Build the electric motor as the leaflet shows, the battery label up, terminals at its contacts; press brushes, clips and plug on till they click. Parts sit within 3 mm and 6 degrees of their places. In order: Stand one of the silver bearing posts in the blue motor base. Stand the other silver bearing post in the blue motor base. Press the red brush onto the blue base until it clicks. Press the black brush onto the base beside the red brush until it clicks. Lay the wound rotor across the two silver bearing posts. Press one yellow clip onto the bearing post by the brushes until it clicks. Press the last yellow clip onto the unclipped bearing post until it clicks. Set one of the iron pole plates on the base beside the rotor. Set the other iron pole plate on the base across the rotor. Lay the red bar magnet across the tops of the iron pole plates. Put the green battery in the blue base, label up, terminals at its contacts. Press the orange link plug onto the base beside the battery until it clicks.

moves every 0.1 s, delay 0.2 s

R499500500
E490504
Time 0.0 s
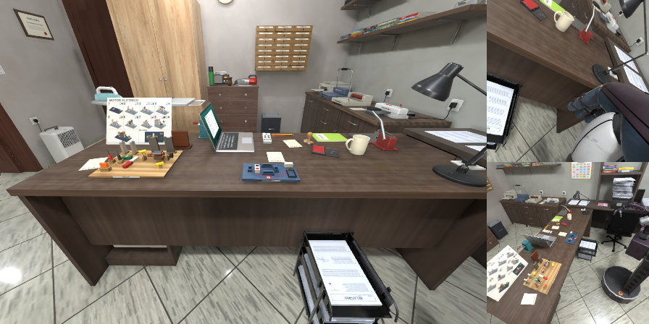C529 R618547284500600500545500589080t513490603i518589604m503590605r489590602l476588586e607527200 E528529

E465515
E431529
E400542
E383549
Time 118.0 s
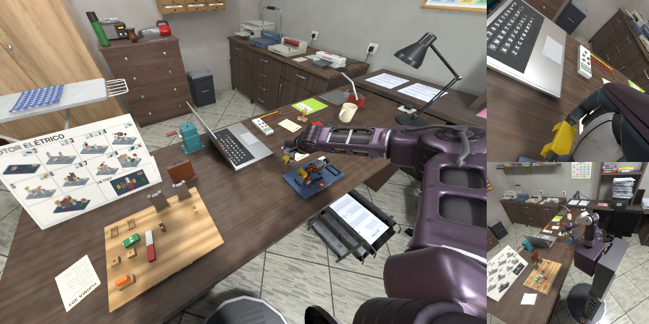C546 R544625373500600500481499598019t514518604i514560606m505538552r492536547l481535542e588553303 E487546

hold
hold
hold
hold
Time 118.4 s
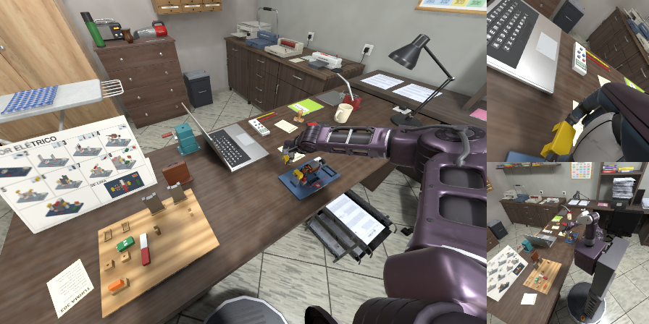C546 R544624374500600501481499598019t514518604i514560606m505538552r492536547l481535542e589553304 E487546

hold
hold
R500499500
R507499504500499500500
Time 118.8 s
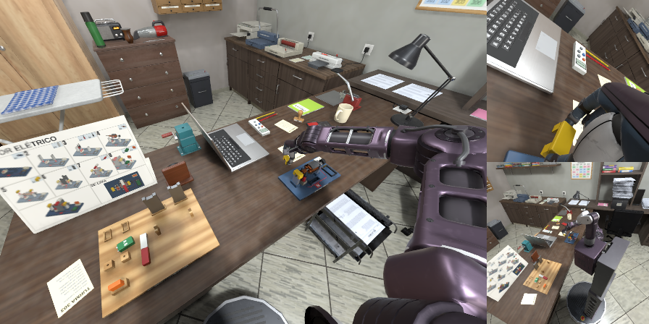C546 R544625374500600501481499598019t514518604i514560606m505538552r492536547l481535542e589553303 E487546

R515499509500497500500
R523497518500495500500
R528495527500493500500
R534493533500490499500
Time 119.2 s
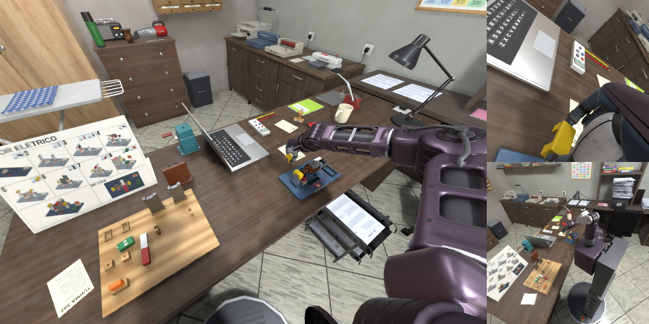C546 R550624378500600500477500597019t514518604i514560606m505538552r492536547l481535542e589553303 E487546

R540493531500487499500
R543493518500486500500
R543495501501487500500
R541497483501489500500
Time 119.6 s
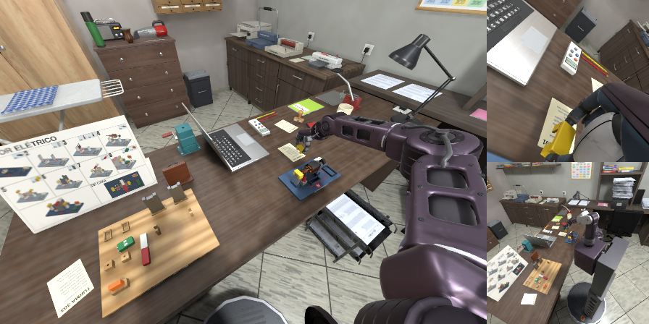C546 R565622389500600499462501593019t514518604i514560606m505538552r492536547l481535542e586559306 E487546

R534501472501490500500
R524506471500493500500
R514510478500495499500
R505514489
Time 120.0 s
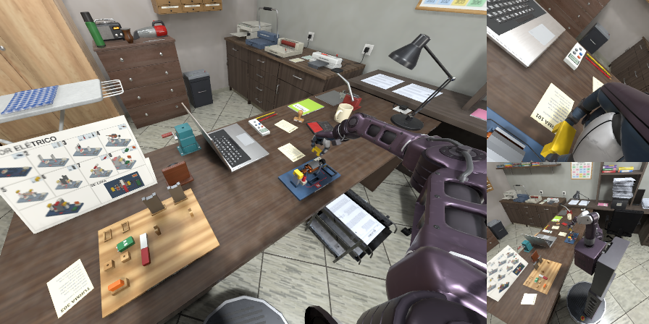C546 R579623382500600500450499587019t514518604i514560606m505538552r492536547l481535542e594561298 E487546

R501514495
R499510499
hold
hold
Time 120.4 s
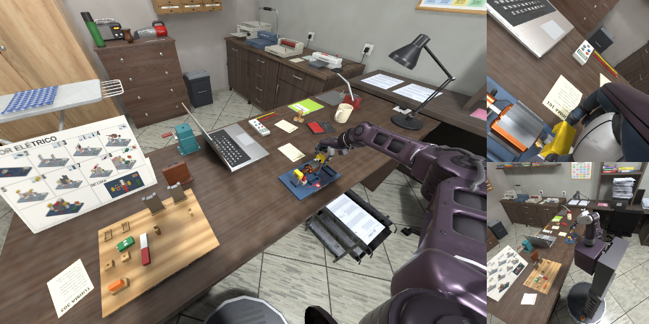C546 R581628379501600500449500586019t514518604i514560606m505538552r492536547l481535542e596564297 E487546

hold
hold
hold
R498498499
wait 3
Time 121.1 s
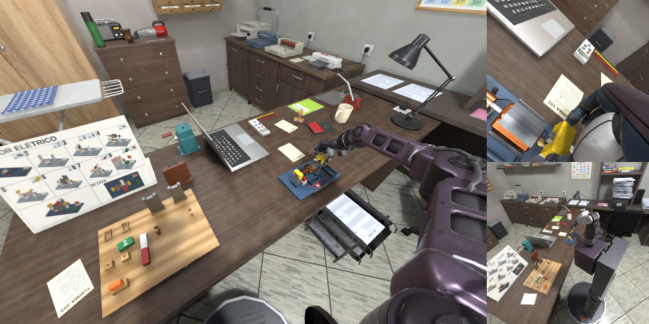C546 R581628379501600500449500586019t514518604i514560606m505538552r492536547l481535542e595564297 E487546

R499500499
R499502499t503518495i501481494
R499504499
R500505498499500500500
R500505498
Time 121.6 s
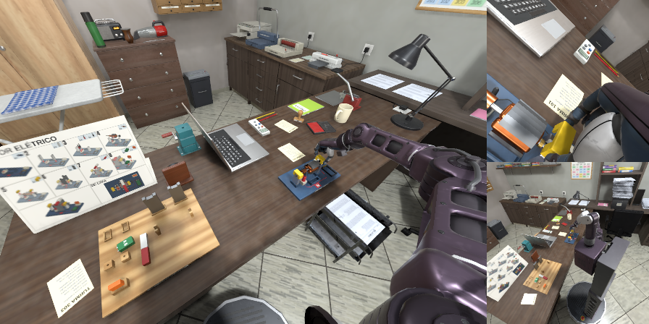C546 R581629379501600500449500586019t516517604i512560605m505538552r492536547l481535542e595564297 E487546

R499504499t499518496i503482495
R499504499
R499504499
R499505499
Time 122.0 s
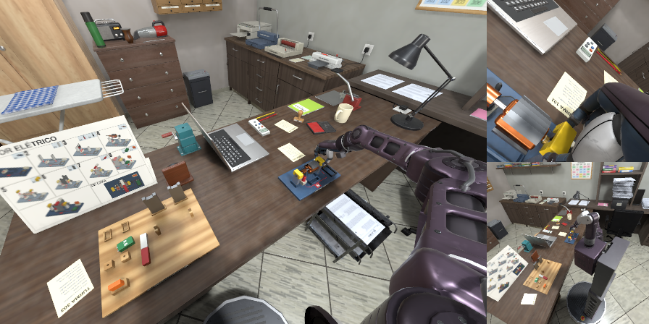C546 R581631379500600499449501586019t516517604i512560605m505538552r492536547l481535542e594565297 E487546

R500506499e498502501
R500506499500500500500e498500502
Rt501519495
hold
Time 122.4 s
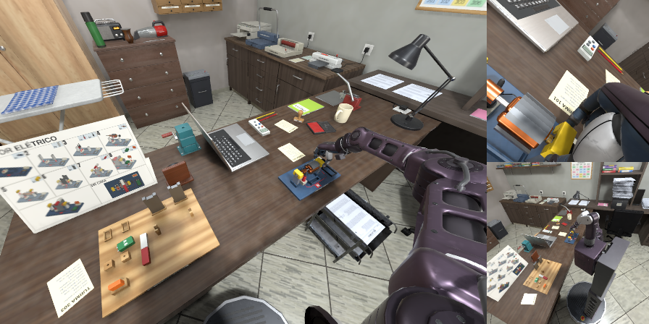C546 R581633379500600499449501586019t514517604i512560605m505538552r492536547l481535542e594565298 E487546

hold
Rt501529491i504473490m500500501l500500501
Rt503538484i507464483
R499501499t503539483i507463482
R499503499
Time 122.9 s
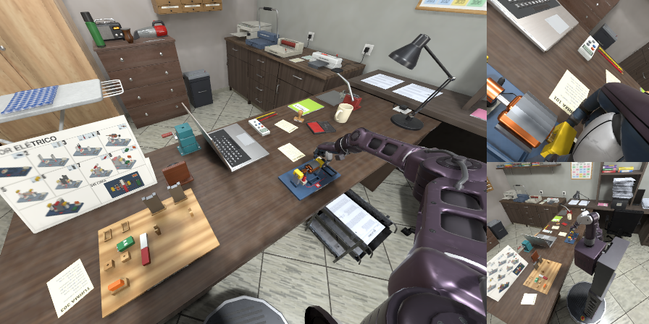C546 R581633379500600499448501586019t514517604i512560605m505538553r492536547l481535543e594565298 E487546

R499504499t503539483i507462481l501500500
R499506499i507462481m500500499
R499508499
R500510499
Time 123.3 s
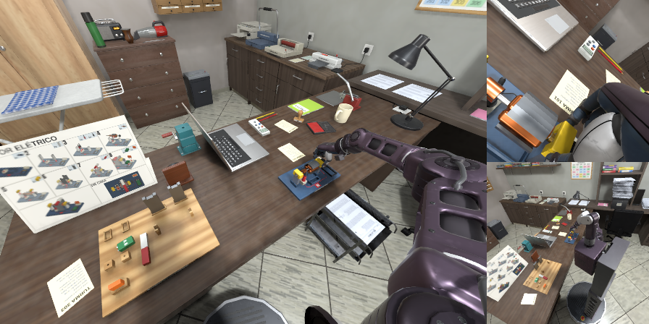C546 R581633379500600500449500586018t514518604i513560605m505538553r492536547l482535543e594566299 E487546

R500512499
R500513499
hold
hold
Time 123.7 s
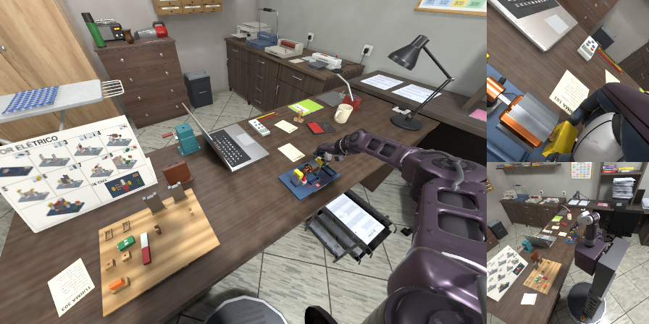C546 R581634380500600501449499586018t513518604i512560605m505538552r492536547l482535543e594567300 E487546

R500509499
R500505499
R500500500
R500495499
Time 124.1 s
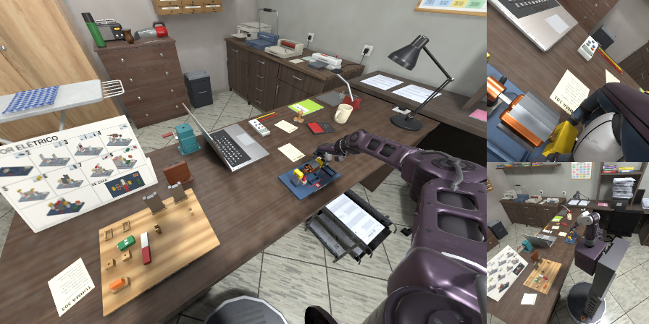C546 R581634380500600500449500586018t513518604i512560605m505538552r492536547l482535543e594567299 E487546

R499496499
R499498499
hold
hold
